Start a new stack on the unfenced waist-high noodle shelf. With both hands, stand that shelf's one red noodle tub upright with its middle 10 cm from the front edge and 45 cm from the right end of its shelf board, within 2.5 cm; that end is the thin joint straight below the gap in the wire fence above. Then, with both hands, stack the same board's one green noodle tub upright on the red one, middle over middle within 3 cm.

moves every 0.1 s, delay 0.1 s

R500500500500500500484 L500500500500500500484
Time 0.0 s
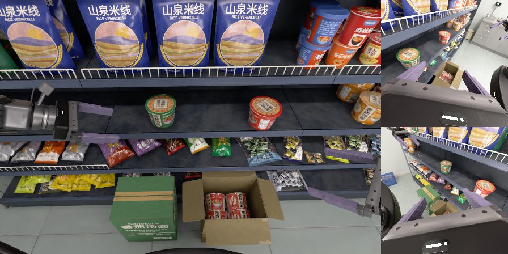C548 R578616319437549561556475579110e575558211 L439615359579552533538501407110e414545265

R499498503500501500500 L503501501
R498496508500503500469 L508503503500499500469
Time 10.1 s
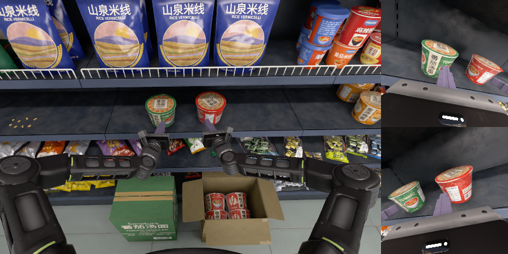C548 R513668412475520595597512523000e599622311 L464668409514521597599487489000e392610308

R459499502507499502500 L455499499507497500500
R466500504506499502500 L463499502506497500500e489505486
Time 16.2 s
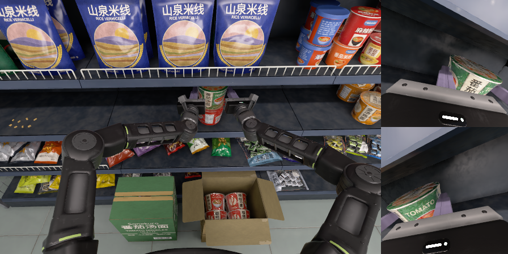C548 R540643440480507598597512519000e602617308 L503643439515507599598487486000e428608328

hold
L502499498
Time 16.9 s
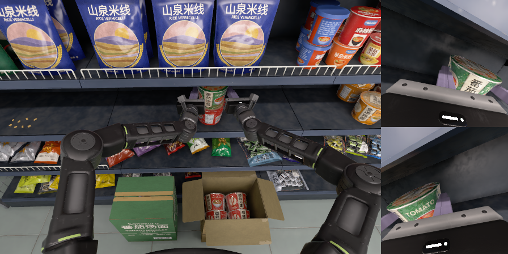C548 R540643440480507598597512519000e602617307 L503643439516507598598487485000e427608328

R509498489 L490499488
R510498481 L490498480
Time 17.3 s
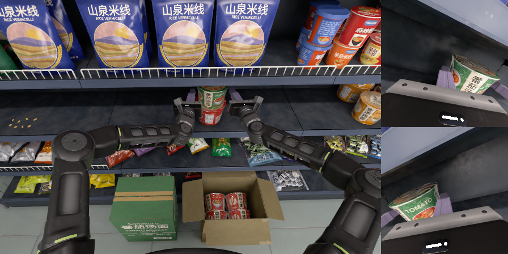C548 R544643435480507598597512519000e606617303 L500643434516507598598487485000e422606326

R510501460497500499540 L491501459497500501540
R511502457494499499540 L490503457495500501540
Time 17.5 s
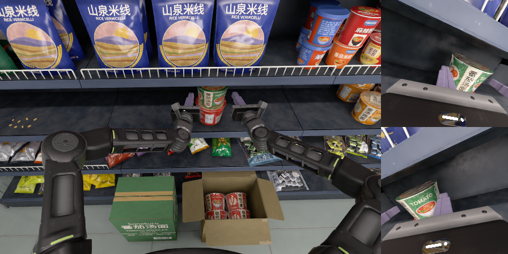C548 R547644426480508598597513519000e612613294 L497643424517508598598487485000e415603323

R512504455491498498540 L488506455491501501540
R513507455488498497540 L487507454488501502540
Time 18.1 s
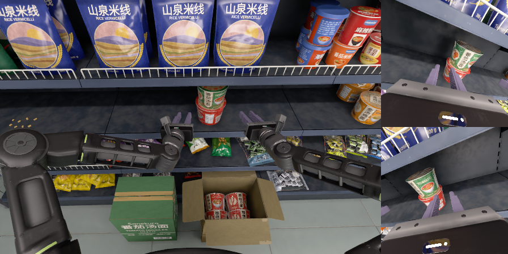C548 R554647401478529593597512519036e616592277 L491647400518529594598488485035e405591315

R502501493497500500540 L497502493497500500540
R500499498499500500540 L499500497499500500540
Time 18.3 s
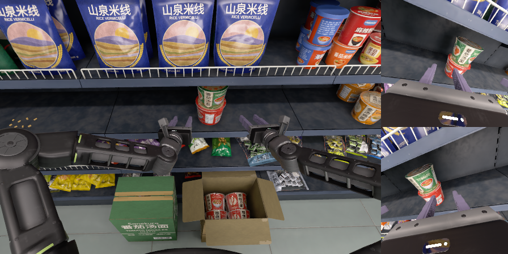C548 R555648397477533592597512519054e616587274 L490648396519533593598488484053e404589313

R499499499500500499540 L500499499500500500540
R500499499500500500538 L499499499500500500539
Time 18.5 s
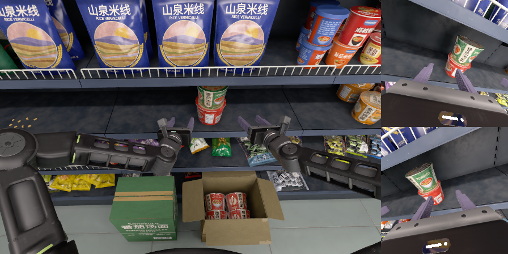C548 R556648397477534591597513519072e615587274 L490648395519534592598488485071e404588312

hold
hold
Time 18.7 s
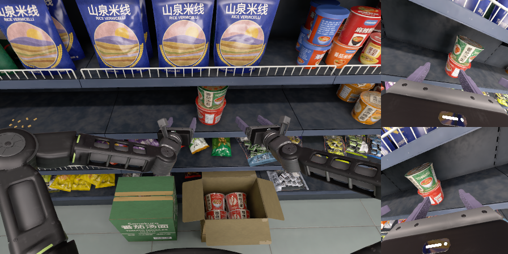C548 R556648397478534591597513519090e615587274 L490648395519534592598488485089e404588312

hold
hold
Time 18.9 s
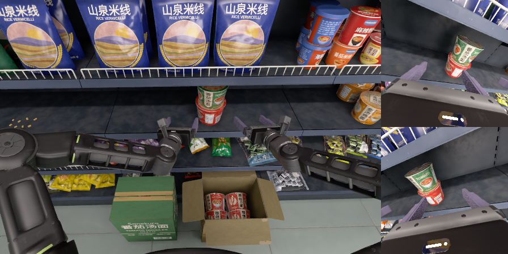C548 R556648397477534591597513519110e615587274 L490648395519534592598488485110e403588312

hold
hold
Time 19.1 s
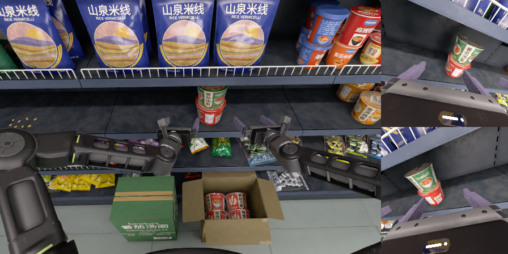C548 R556648397477534591597513519110e615587274 L490648395519534592598488485110e403588312

hold
hold
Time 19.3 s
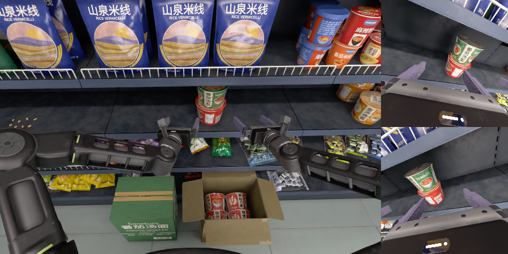C548 R556648397477534591597513519110e615587274 L490648395519534592598488485110e403588312

hold
hold
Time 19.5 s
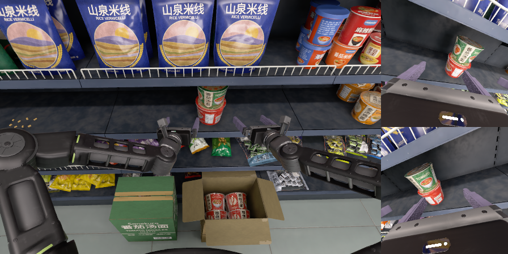C548 R556648397477534591597513519110e615587274 L490648395519534592598488485110e403588312

hold
hold
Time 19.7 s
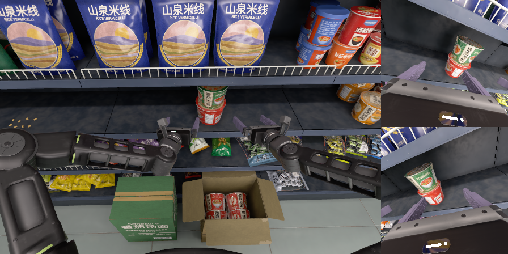C548 R556648397477534591597513519110e615587274 L490648395519534592598488485110e403588312

done
